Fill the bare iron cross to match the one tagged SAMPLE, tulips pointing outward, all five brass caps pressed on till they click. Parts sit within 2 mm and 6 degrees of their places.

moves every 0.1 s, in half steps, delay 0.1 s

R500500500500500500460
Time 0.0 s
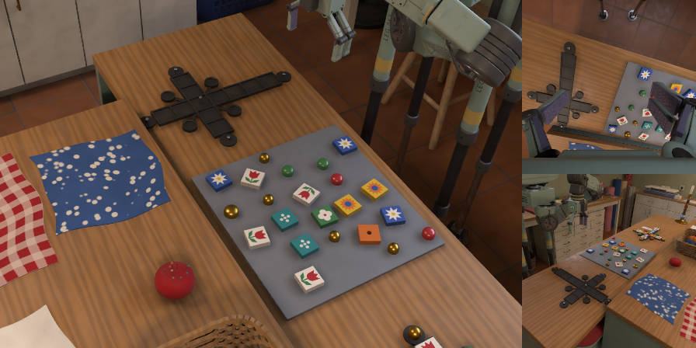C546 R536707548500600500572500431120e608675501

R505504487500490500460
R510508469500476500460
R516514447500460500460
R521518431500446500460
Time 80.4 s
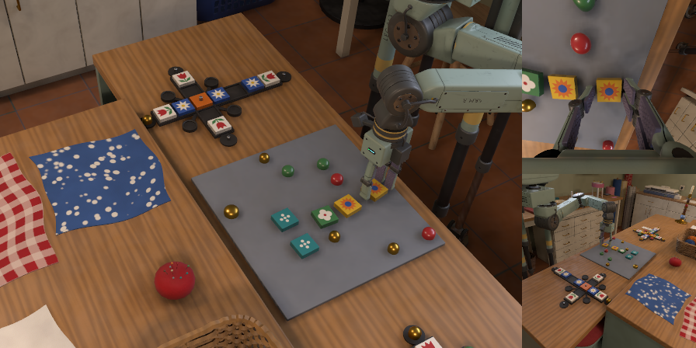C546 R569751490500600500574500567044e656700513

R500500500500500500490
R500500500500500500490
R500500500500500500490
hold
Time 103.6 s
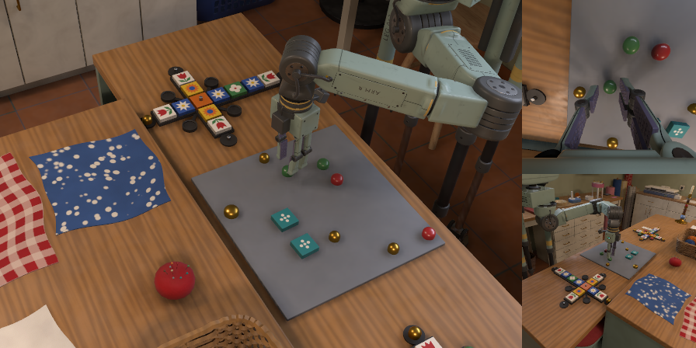C546 R525746502500600500568500427034e614700493

hold
hold
R499502499
R496506496
R497512497
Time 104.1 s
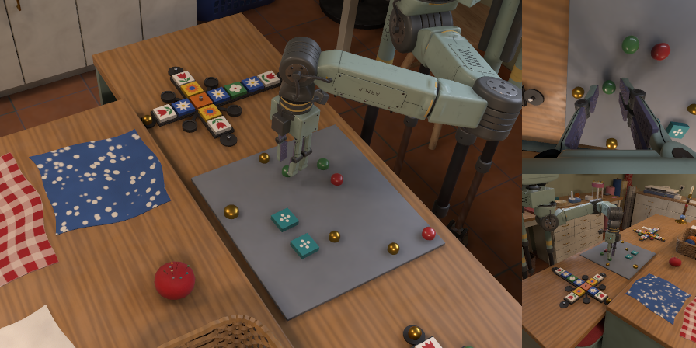C546 R525747502500600500568500427034e614700493

R499518499
R500518500
R500514500
R500508500
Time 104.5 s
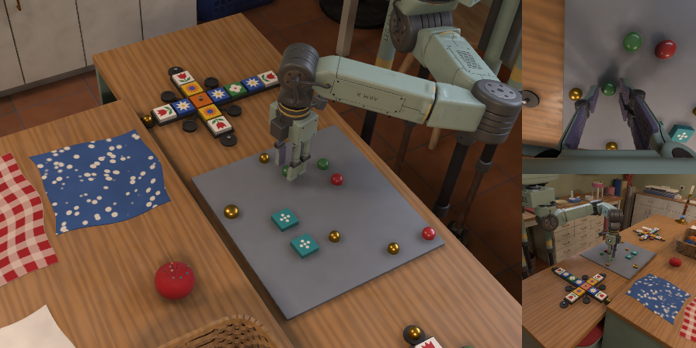C546 R525750501500600500568500427034e614702493

R500504500
hold
R500500500500500500466
hold
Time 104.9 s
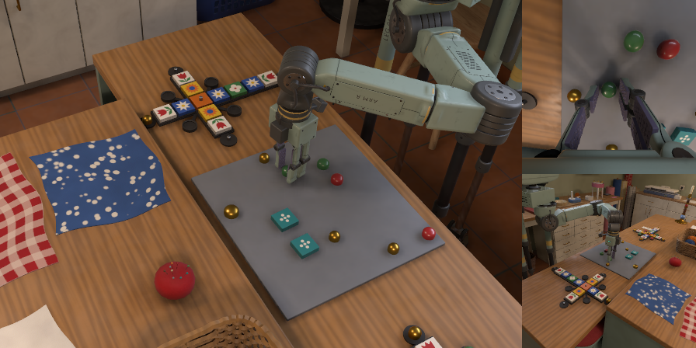C546 R525751501500600500568500427034e614702492

hold
hold
hold
hold
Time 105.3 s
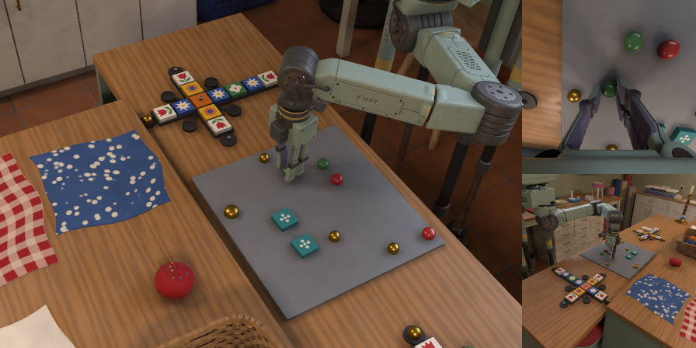C546 R525751501500600500568500427025e614702492

hold
hold
hold
hold
R500478503
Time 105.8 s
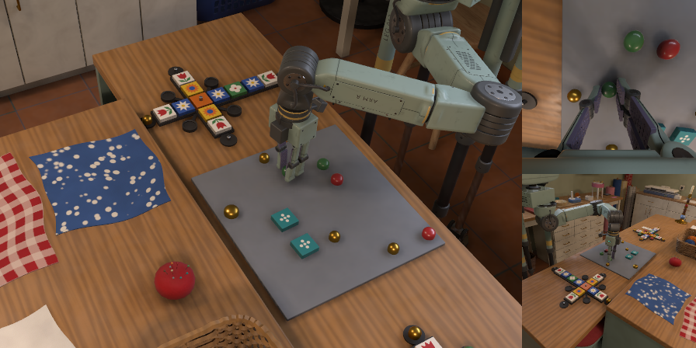C546 R525751501500600500568500427024e614702492

R495456510500498500500
R476454539500494500500
R456466571500492500500
R443478591500490500500
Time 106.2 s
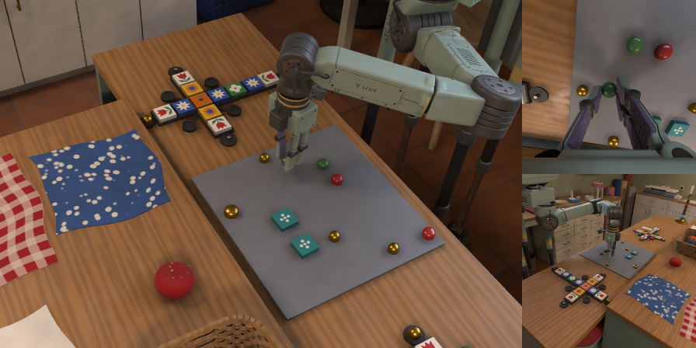C546 R523744505500600500570500428024e611698493

R441490595501488501500
R443498597501488501500
R441500598501488501500
R443504594500488500500
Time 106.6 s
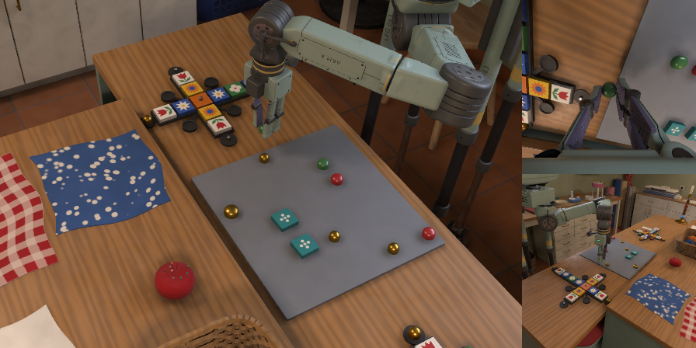C546 R510741525500600500575500434024e594692493

R444510587500488500500
R452516575501490501500
R464522561501492501500
R479526536
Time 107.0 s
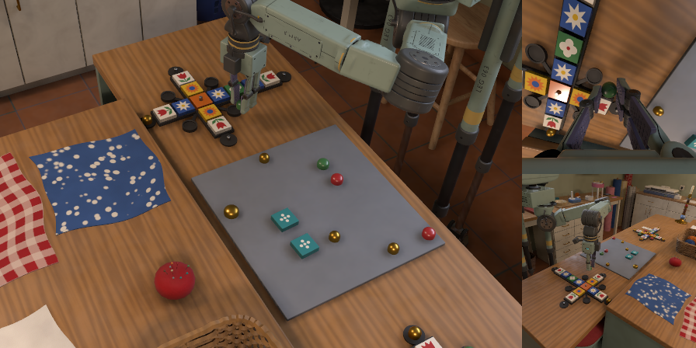C546 R498744546501600500581499441024e572689498

R488526519
R497516506501500501500
R500506500
hold
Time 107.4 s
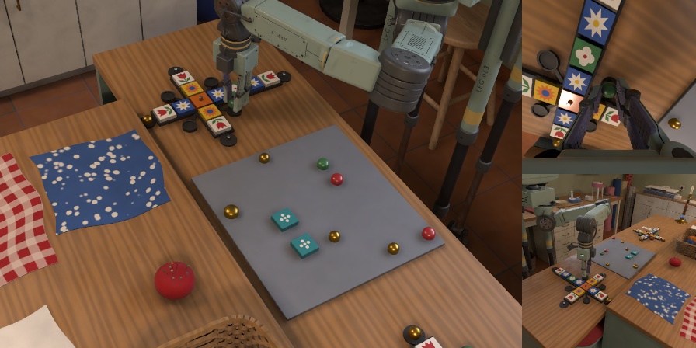C546 R495748549500600500582500442024e570690498

hold
R499506499
R500512497
R500516497
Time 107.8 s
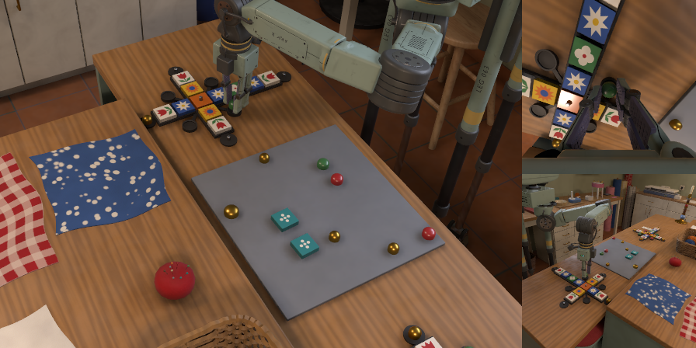C546 R495749549500600500582500442024e570691498

R499514499
R500508500
R500504500500500500510
hold
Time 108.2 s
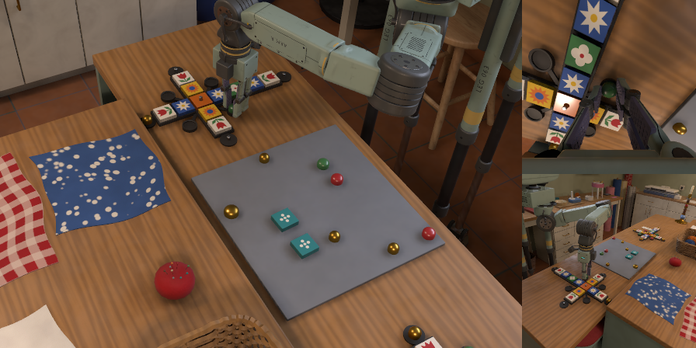C546 R495752549500600500582500442024e570692498

hold
hold
hold
hold
R501482499
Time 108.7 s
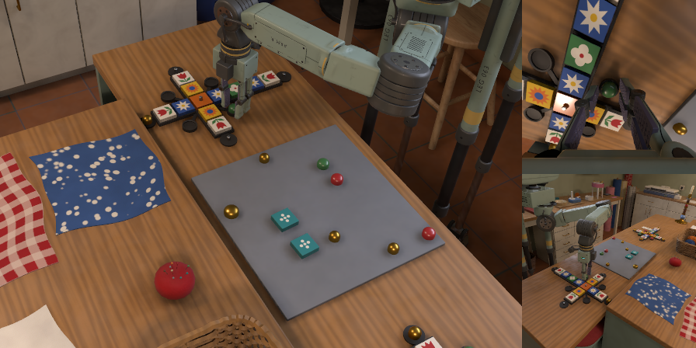C546 R495752549500600500582500442034e570692498

R509462492
R532460470
R556472448
R569482433
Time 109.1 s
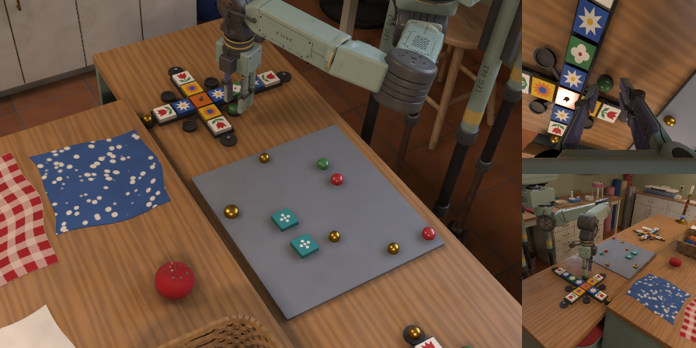C546 R498746546500600500582500442034e574690497

R575488428
R576494429e605506490
R578498428
R576498426
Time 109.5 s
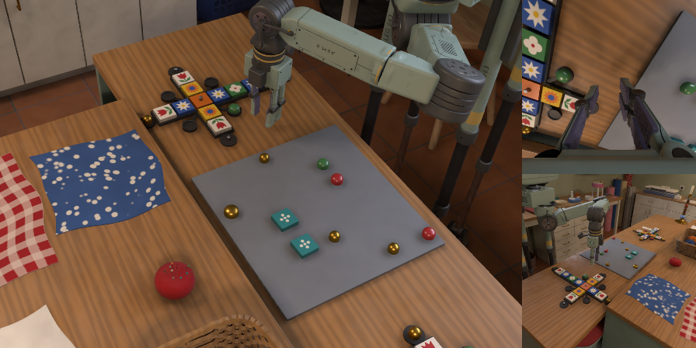C546 R514743531499600500582501442034e596691494

R576500426
R576502426
R575502428
R573504432e583514521
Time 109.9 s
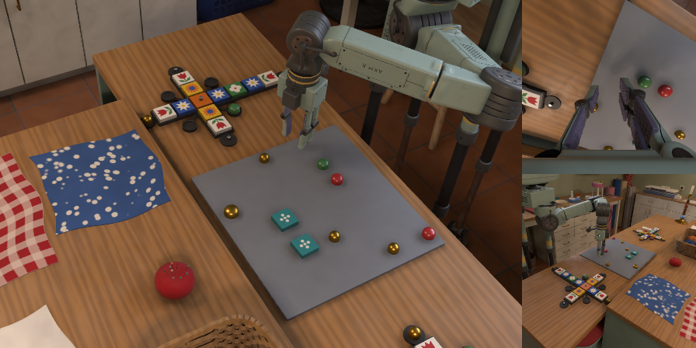C546 R533743513499600500582501442034e623697496

R567506437e578486531
R559508446e564482531
R547508454e547500522
R529514470e528508512
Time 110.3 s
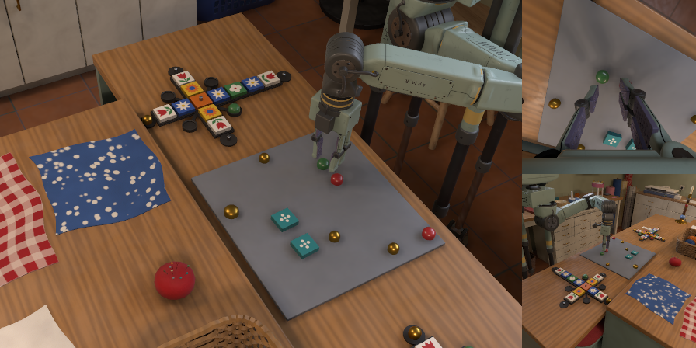C546 R546744502500600500582501442034e635696501

R518516484e517508506
R506510495
R501504499
hold
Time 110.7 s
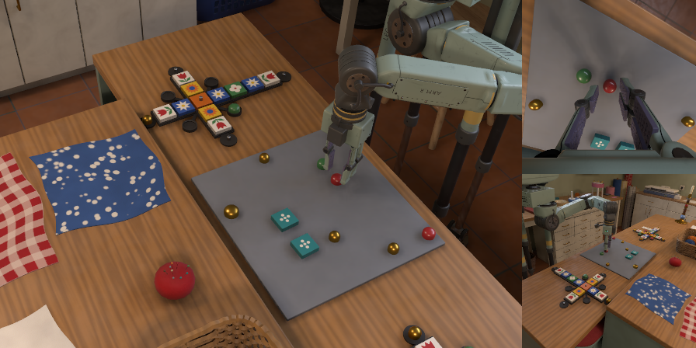C546 R550746497500600500582500442034e640698502

hold
R500510500
R501520499
R501522499
